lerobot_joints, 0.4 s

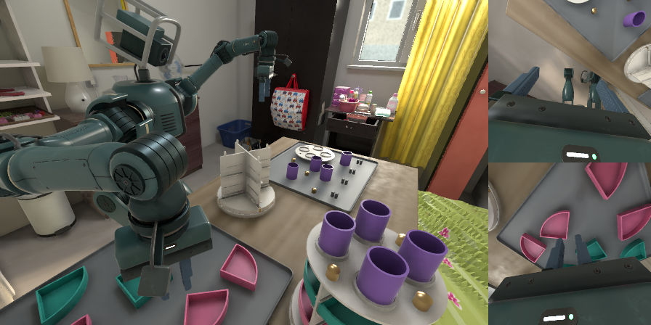R joints 132 82 -121 75 -87 103 -135, 385 -597 920, -1 1 -100, -81 -59 0, 22. L joints 137 31 -115 84 -51 97 39, 460 170 1067, 0 0 -100, -12 -99 0, 110. Torso joints 258. Base. Camera 515 -791 1240, -13 88 -46, 99 15 2
{"right_j1.pos": 132.4, "right_j2.pos": 82.3, "right_j3.pos": -121.1, "right_j4.pos": 74.6, "right_j5.pos": -87.2, "right_j6.pos": 102.7, "right_j7.pos": -135.0, "right_grip.pos": 20, "left_j1.pos": 136.9, "left_j2.pos": 31.1, "left_j3.pos": -115.1, "left_j4.pos": 84.0, "left_j5.pos": -51.5, "left_j6.pos": 96.7, "left_j7.pos": 39.4, "left_grip.pos": 100, "t1.pos": 257.8, "forward.pos": 0.0, "left.pos": 0.0, "turn_left.pos": 0.0}

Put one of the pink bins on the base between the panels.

{"right_j1.pos": 126.3, "right_j2.pos": 83.6, "right_j3.pos": -121.2, "right_j4.pos": 58.0, "right_j5.pos": -89.4, "right_j6.pos": 96.6, "right_j7.pos": -144.0, "right_grip.pos": 20, "left_j1.pos": 136.9, "left_j2.pos": 31.1, "left_j3.pos": -115.1, "left_j4.pos": 84.0, "left_j5.pos": -51.5, "left_j6.pos": 96.7, "left_j7.pos": 39.4, "left_grip.pos": 100, "t1.pos": 257.8, "forward.pos": 0.0, "left.pos": 0.1, "turn_left.pos": 0.0}
